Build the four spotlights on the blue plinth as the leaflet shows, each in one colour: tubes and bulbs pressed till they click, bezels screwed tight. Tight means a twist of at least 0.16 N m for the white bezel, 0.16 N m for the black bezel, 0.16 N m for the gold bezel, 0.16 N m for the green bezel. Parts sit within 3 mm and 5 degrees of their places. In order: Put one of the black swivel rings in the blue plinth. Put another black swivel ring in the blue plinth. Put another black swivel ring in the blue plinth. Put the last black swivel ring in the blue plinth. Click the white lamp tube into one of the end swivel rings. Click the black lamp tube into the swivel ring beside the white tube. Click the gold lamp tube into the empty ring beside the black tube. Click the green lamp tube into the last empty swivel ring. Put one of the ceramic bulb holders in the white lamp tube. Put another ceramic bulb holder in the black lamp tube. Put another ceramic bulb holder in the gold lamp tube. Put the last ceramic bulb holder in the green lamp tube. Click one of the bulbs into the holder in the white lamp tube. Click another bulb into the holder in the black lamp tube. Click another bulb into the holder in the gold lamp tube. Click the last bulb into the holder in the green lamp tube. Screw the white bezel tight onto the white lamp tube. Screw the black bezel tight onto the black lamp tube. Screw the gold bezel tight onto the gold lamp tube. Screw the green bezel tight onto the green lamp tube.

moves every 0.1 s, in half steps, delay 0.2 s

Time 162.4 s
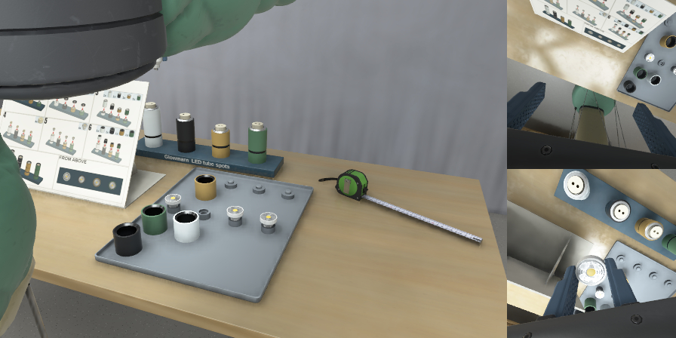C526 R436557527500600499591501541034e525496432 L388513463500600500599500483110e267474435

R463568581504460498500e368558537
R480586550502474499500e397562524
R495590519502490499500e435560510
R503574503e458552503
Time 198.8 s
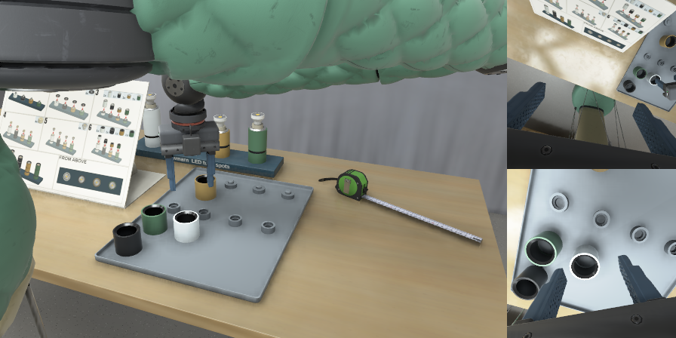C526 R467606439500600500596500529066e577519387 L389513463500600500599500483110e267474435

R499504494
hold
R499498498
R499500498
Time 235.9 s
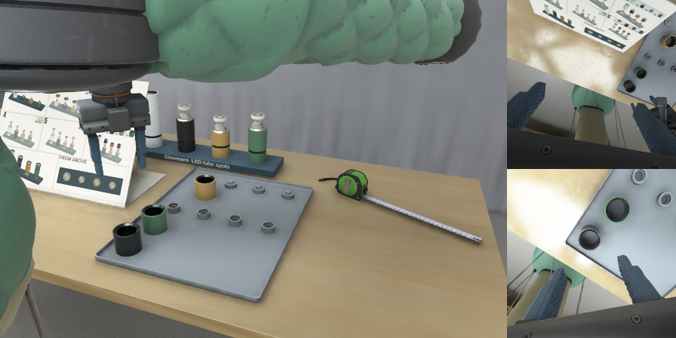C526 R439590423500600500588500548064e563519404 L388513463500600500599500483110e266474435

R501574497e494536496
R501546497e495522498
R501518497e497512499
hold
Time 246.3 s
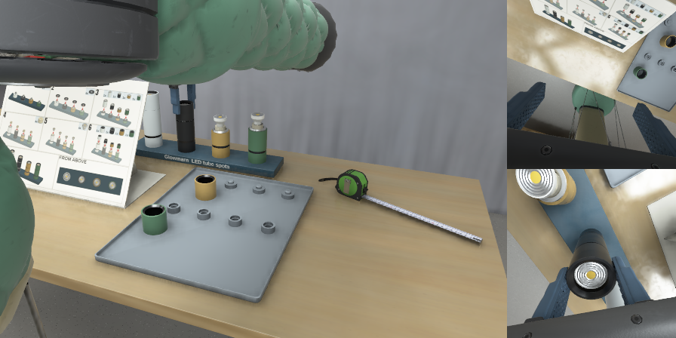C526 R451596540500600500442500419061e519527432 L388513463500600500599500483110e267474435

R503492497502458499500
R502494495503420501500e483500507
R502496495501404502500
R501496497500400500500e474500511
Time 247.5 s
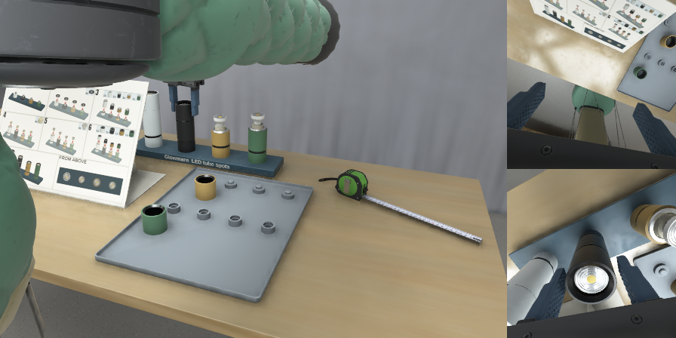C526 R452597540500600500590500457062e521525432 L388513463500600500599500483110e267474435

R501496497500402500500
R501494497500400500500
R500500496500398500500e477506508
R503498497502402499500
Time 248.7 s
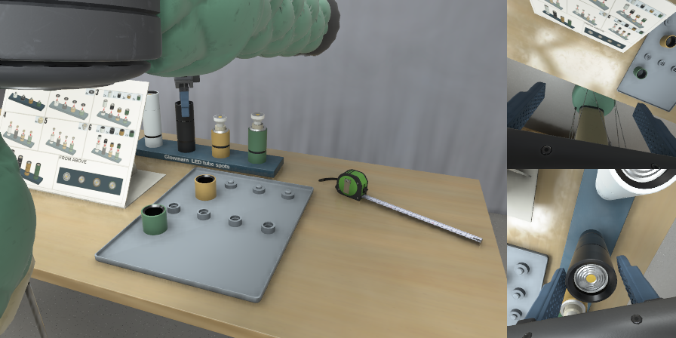C526 R452596540500600500471500596062e520521433 L388513463500600500599500483110e267474435

R503496497500402500500
R500498496500402500500e477506508
R501496497501400502500
R502494499500398500500
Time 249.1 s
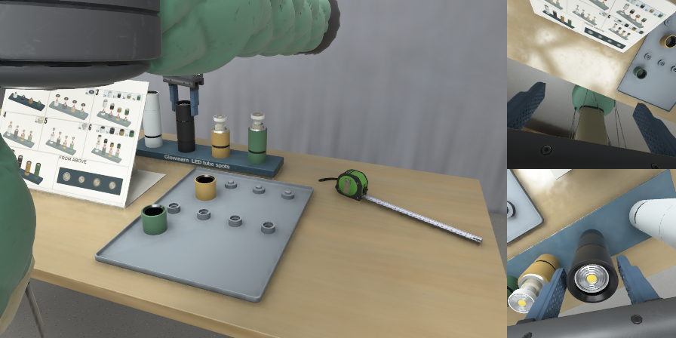C526 R452597539500600500413500550062e520521433 L388513463500600500599500483110e267474435

R501498497500402500500e475506508
R501496497502408499500
R503496497502444499500
R502498495500478500500
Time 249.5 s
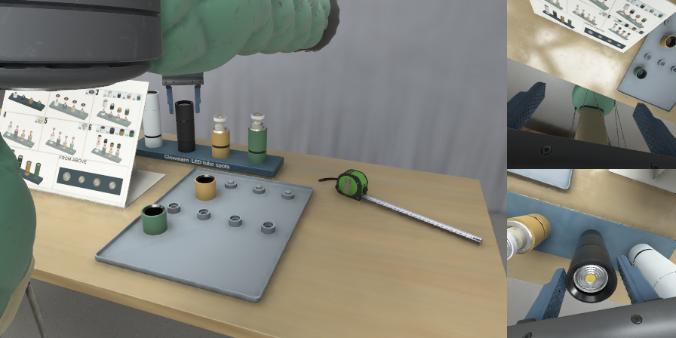C526 R452596540500600500403500476062e520519433 L388513463500600500599500483110e267474435

hold
R501498497501502502484
hold
R501496497500500500500
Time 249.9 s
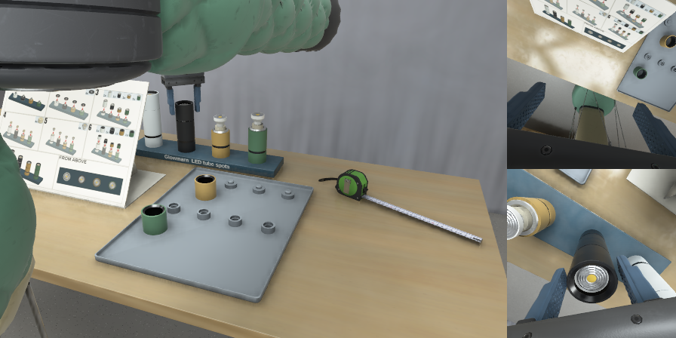C526 R452596540500600500409500459062e520519433 L388513463500600500599500483110e267474435

hold
hold
R503496497500500500493
R503496497500500500504
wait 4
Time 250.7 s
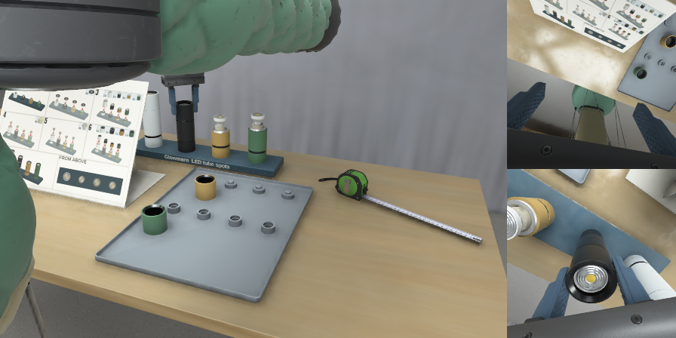C526 R452596540500600500409500459051e521520433 L388513463500600500599500483110e267474435

R503496497500544500500e474508511
R503496497500586500500
R503496497500600500500
R503496497498600501500e475508508
R503496497498600501500
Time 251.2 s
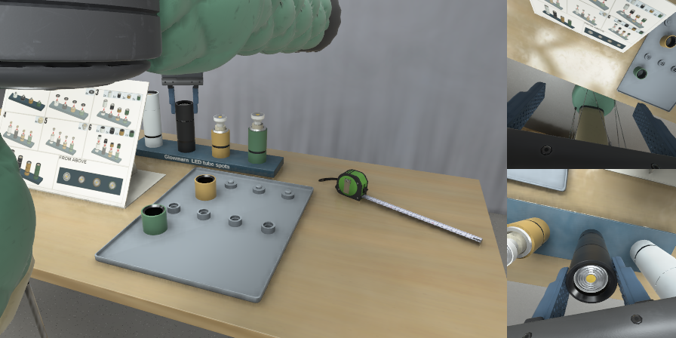C526 R452596540500600501400500501051e521520433 L388513463500600500599500483110e267473435

R501496497500600500500
R501496497500600500500e473514509
R503496497498600501500
R503496497501600502500
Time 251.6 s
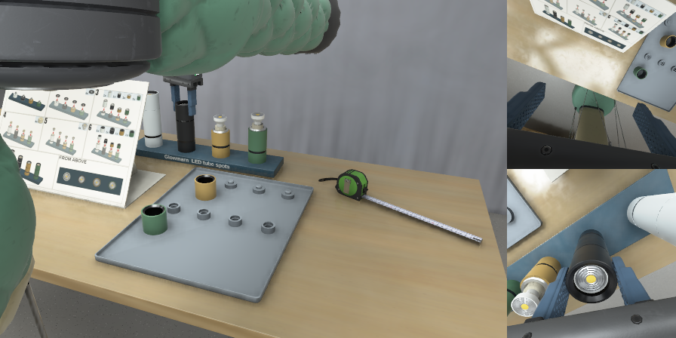C526 R452597540500600500428500570051e521520433 L388513463500600500599500483110e267474435

R503496497501602502500e478510509
R503496497500600500500
R503496497501600502500
R503496497501602502500e479514507
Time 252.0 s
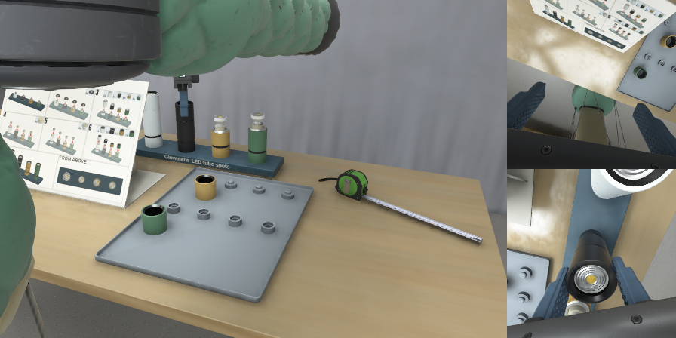C526 R452597540500600500496500600051e520521433 L388513463500600500599500483110e267474435

R503496497500600500500
R503496497500598500500
R503496497500598500500e475514508
R503496497500602500500
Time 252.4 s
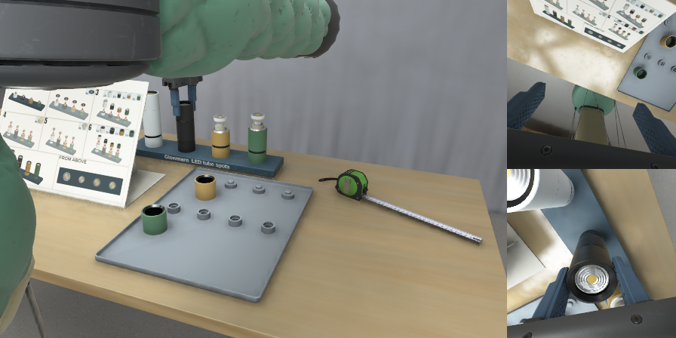C526 R452597540500600500567500574051e520522433 L388513463500600500599500483110e267474435

R503496497500600500500e473516509
R503496497500602500500
R503496497501600502500e479510507
R503496497501600502500
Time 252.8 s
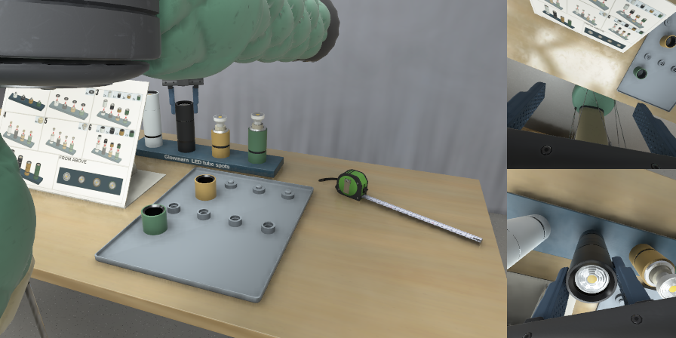C526 R452597540500600500600500506051e520523433 L388513463500600500599500483110e267474435

R503496497500602500500
R501496497500600500500e473512509
R501496497501600502500
R503496497501602502500
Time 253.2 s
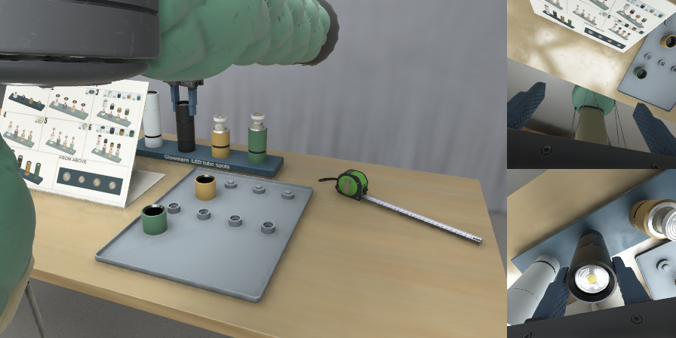C526 R452597540500600500576500435051e520525432 L388513463500600500599500483110e267473435

R503496497500598500500e476516506
R503496497500602500500
R501496497501602502500e477512508
R501496497501600502500
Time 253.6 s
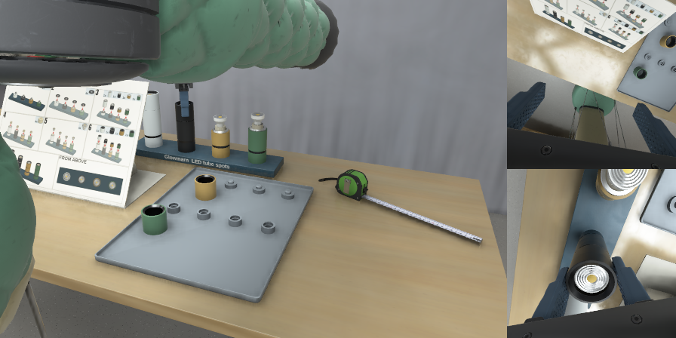C526 R452597540500600500510500401051e520526432 L388513463500600500599500483110e267473435

R503496497500594500511
R503496497500558500500
hold
hold
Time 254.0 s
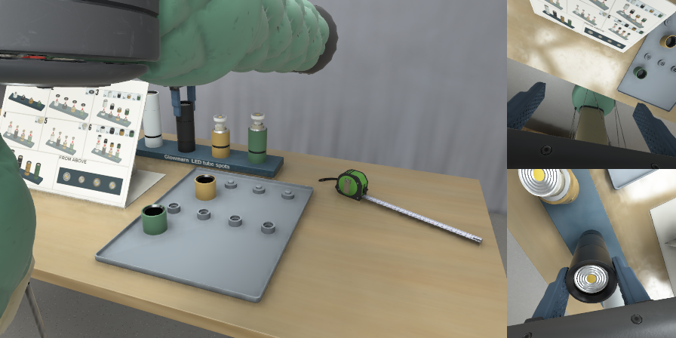C526 R452597540500600500443500418055e520528432 L388513463500600500599500483110e267474435

R501498497500494500500e474500511
R499498498500458500500e474496511
R499496498501420502500
R501496497501404502500
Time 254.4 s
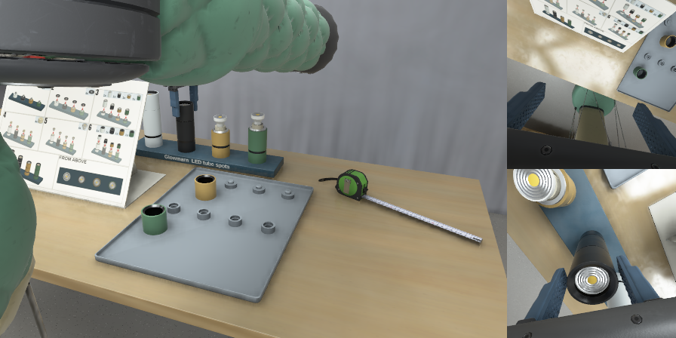C526 R452597539500600500445500416062e520528432 L388513463500600500599500483110e267474435

R503496497502398499500e480500509
R503496497502398499500
R501496497500400500500e476496510
R501496497500400500500
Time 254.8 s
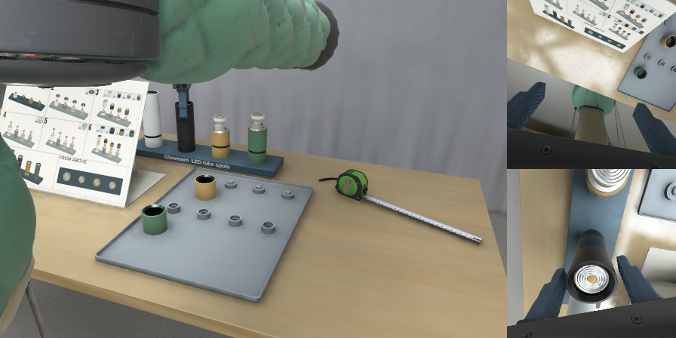C526 R452597540500600500516501401062e520527432 L388513463500600500599500483110e267474435

R501496497500402500500
R503498497500400500500e476500510
R501496497500398500500
R501494497502400499500
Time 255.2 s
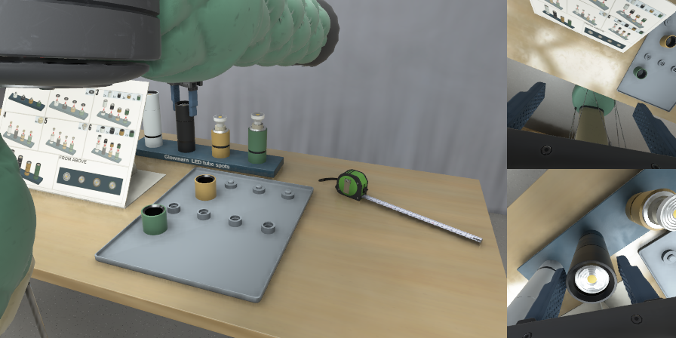C526 R452597540500600500580500439062e520525432 L388513463500600500599500483110e267474435

R500498496500400500500e477504508
R503496497500400500500
R501494497500400500500e474502511
R501498497500400500500
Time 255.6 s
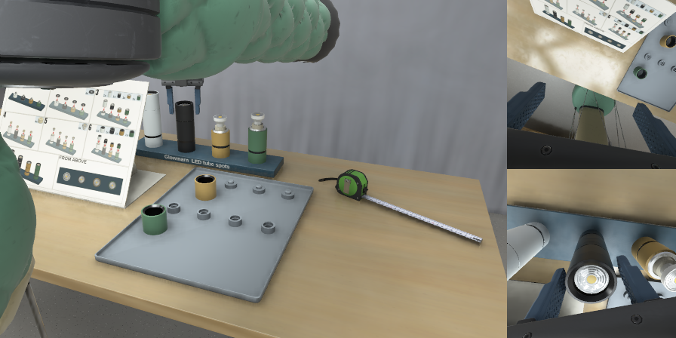C526 R452597540500600500599500512062e520524433 L388513463500600500599500483110e267474435

R501498497500400500500e474500511
R503498497500400500500
R503494497502400499500
R503496497502402499500e478502509
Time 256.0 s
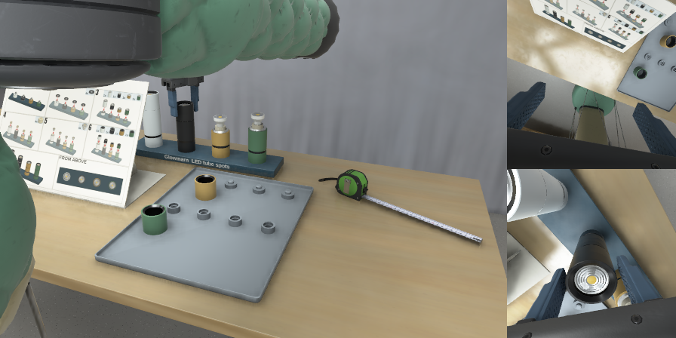C526 R452597540500600500562500578062e520522433 L388513463500600500599500483110e267474435

R501496497500400500500
R501496497500402500500
R501498497500400500500e475510508
R501496497500398500500
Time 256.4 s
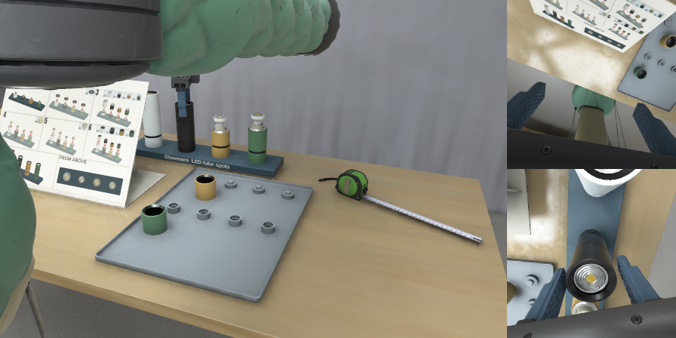C526 R452597540500600500492500600062e520521433 L388513463500600500599500483110e267473435

R501496497500400500500e477500508
R503496497500402500500
R501494497503402501500
R500498496501402502500e479508507
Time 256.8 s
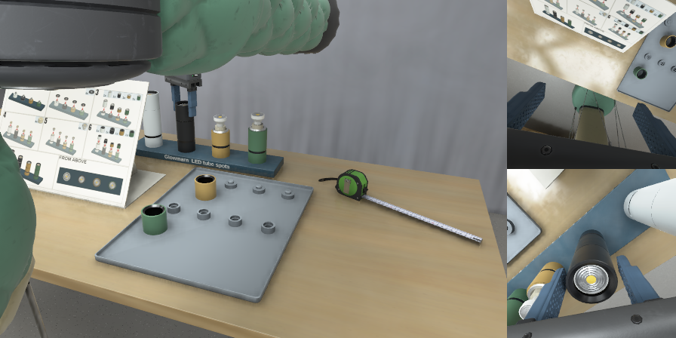C526 R452597540500600500424500565062e520520433 L388513463500600500599500483110e267474435

R503498497500400500500
R502496499502400499500
R501498497500408500500e475508508
R501496497500444500500
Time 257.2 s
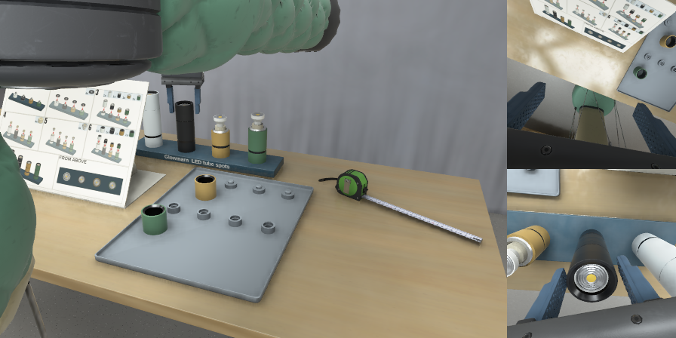C526 R452597540500600500400500494062e520520433 L388513463500600500599500483110e267473435

hold
R502498495500498500500
R503496497500500500484
hold
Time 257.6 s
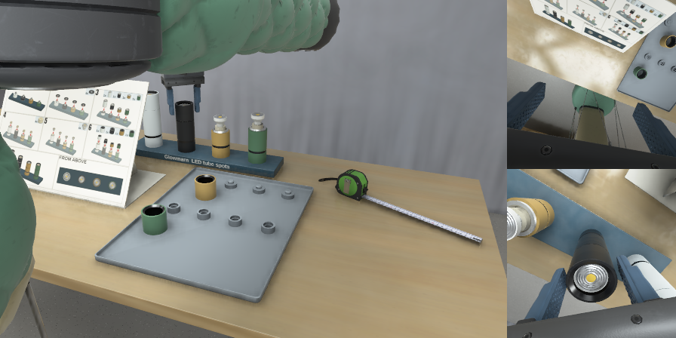C526 R452597540500600500408500461062e520519433 L388513463500600500599500483110e267474435

hold
R503498497
hold
R503498497500500500493
R503498497500500500504
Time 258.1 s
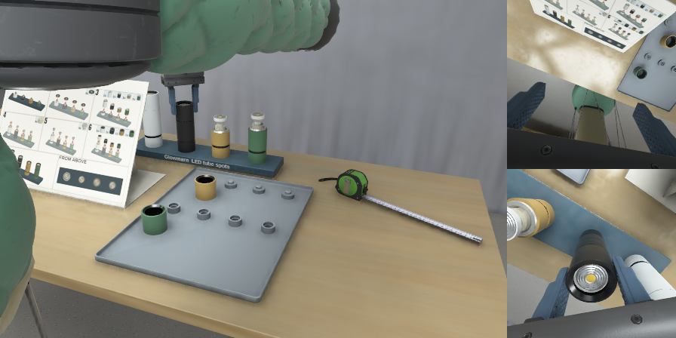C526 R452597540500600500408500461051e520519433 L388513463500600500599500483110e267474435

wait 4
R503498497500542500500
R503498497500586500500e477512508
R503498497500600500500
R503498497500598500500
R503498497500602500500e475514508
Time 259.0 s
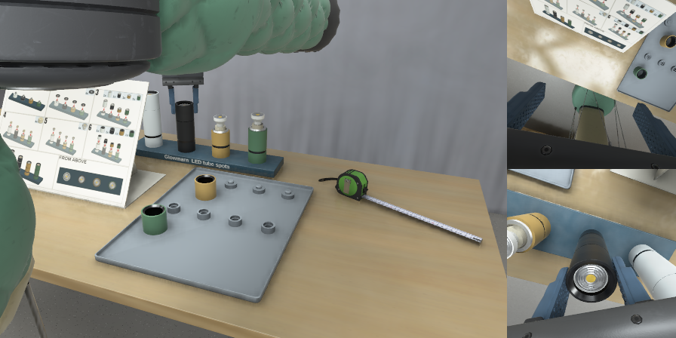C526 R452597540500600500400500492051e520519433 L388513463500600500599500483110e267474435

R503498497500600500500
R501498497500600500500e476512506
R501498497500600500500
R501498497500598500500e475510508
